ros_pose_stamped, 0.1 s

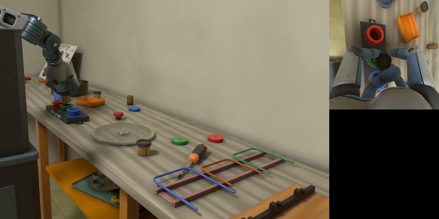R 323 -384 110, 40 -37 -84, -68 -74 0, 42, tips 0 -31 157, 33 0 157, 0 30 157, 24 0 98. Base. Camera -947 63 370, 76 -60 -24, -61 -79 4
pose: {position: {x: 0.3233, y: -0.3841, z: 0.1104}, orientation: {x: 0.894, y: -0.347, z: 0.265, w: 0.103}}
gripper: {position: 0.0415}
thumb: {thumb_x: 0.0000, thumb_y: -0.0308, thumb_z: 0.1572}
index: {index_x: 0.0329, index_y: 0.0000, index_z: 0.1574}
middle: {middle_x: 0.0000, middle_y: 0.0298, middle_z: 0.1574}
ring: {ring_x: 0.0236, ring_y: 0.0000, ring_z: 0.0983}
base: {forward: 0.0000, left: 0.0000, turn_left: 0.000}

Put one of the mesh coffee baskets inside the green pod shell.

pose: {position: {x: 0.3226, y: -0.3833, z: 0.1083}, orientation: {x: 0.894, y: -0.347, z: 0.265, w: 0.100}}
gripper: {position: 0.0270}
thumb: {thumb_x: 0.0000, thumb_y: -0.0228, thumb_z: 0.1544}
index: {index_x: 0.0329, index_y: 0.0000, index_z: 0.1579}
middle: {middle_x: 0.0000, middle_y: 0.0173, middle_z: 0.1532}
ring: {ring_x: 0.0235, ring_y: 0.0000, ring_z: 0.0983}
